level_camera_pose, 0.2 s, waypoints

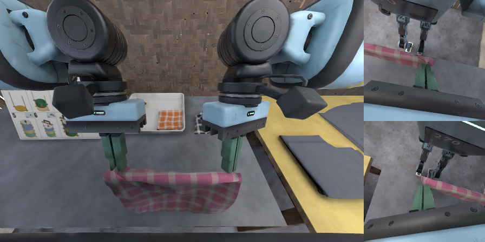R 92 227 104, 0 88 -47, -86 -24 -44, 1. L -123 226 106, 0 88 -47, -100 0 0, 2. Base. Head 0 46. Camera 1307, 0 72 70, 100 0 0
R523557276500588453414476456001 L469556276500588453400500500002 B500500500 E500500

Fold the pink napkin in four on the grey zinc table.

R523561280500589454414477455000 L469560280500589454400500500000
